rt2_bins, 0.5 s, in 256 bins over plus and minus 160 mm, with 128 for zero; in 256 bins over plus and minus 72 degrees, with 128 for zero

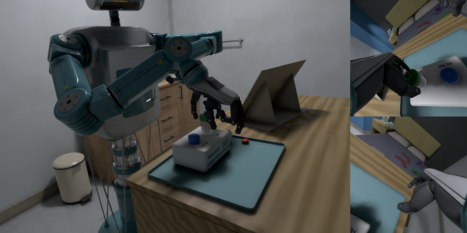R 582 -179 186, 1 13 -99, 99 -10 0, 35, tips 15 13 124, 15 81 125, 7 44 74. L 448 -7 149, 0 0 -100, -94 -35 0, 40, tips 15 -9 124, 15 -84 125, 6 -43 74. Base. Camera 783 -711 406, -53 79 -31, 84 53 -8

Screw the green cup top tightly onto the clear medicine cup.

0 128 128 128 128 128 128 163 128 128 128 128 128 128 128 128 128 128 128 128 127 128 129 165 128 125 128 128 132 128 128 128 128 128 128 128
